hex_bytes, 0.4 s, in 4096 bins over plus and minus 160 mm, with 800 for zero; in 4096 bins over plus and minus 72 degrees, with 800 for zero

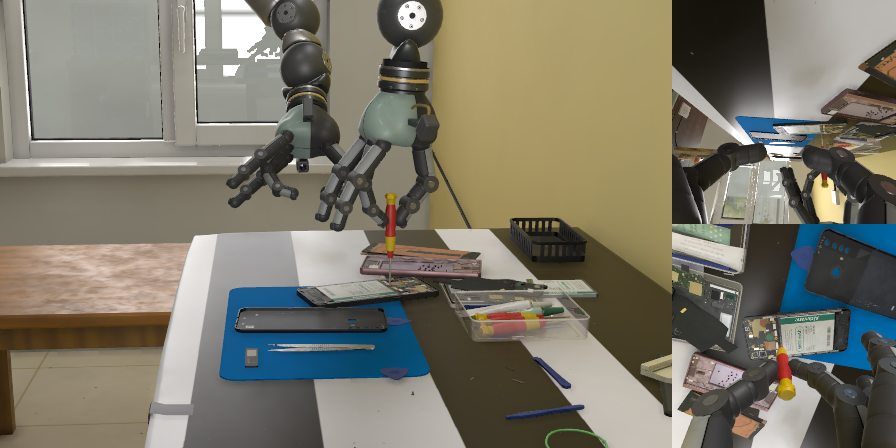R 67 251 1155, -7 100 -1, -92 -7 -37, 5, tips 0 -13 144, 23 78 145, 0 10 146, -23 78 145. L -35 266 1324, 4 70 -71, 100 0 6, 29, tips 0 25 129, 23 -102 129, 0 -22 131, -23 -103 129. Base. Camera 1051, 0 22 97, 100 0 0

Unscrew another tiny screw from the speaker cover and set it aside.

7F77F881D800800800FFF800800800800800800800800800800800800800800800800800800C4A800800800800800800800800800800800800800800800
